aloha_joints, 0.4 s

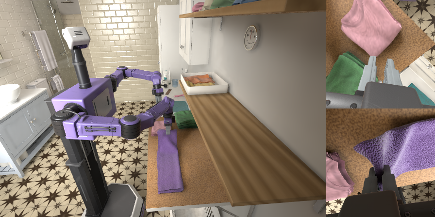R joints 84 0 87 70 -62 -104 95, 496 88 982, 0 -1 -100, 14 -99 1, 11. L joints 78 97 102 123 73 94 38, 397 367 1052, 9 -23 -97, -64 73 -23, 18. Torso joints 836. Base. Camera 597 -817 1647, -12 87 -47, 99 12 -3
[1.354, 1.690, 1.784, 2.150, 1.268, 1.643, 0.660, 0.19, 1.473, -0.008, 1.514, 1.223, -1.084, -1.807, 1.660, 0.12, 0.836, 0.000, 0.000, 0.000]

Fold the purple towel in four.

[1.354, 1.689, 1.785, 2.152, 1.267, 1.645, 0.661, 0.19, 1.536, 0.220, 1.571, 1.426, -0.998, -1.848, 1.652, 0.08, 0.835, 0.000, 0.000, 0.000]
